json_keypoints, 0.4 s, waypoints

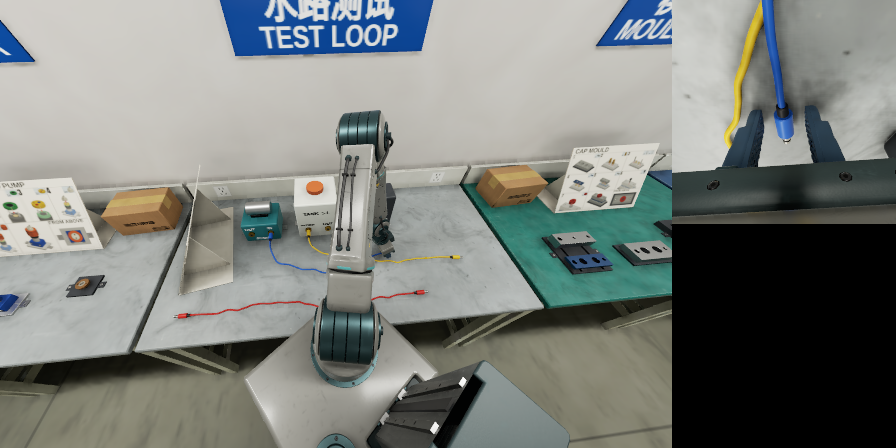R 226 -401 15, -13 -32 -94, 93 -38 1, 36. Base. Head -42 50. Camera -19 99 805, 48 -43 -77, -67 -74 0
{"arm": {"points": [240.8, -362.9, 127.5, 199.7, -390.4, 14.6, 251.9, -411.8, 14.9]}, "base": [0.0, 0.0, 0.000], "head": [-0.733, 0.871]}

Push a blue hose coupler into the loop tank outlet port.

{"arm": {"points": [240.1, -363.6, 125.4, 215.7, -398.0, 12.6, 234.6, -405.8, 12.8]}, "head": [-0.730, 0.871]}
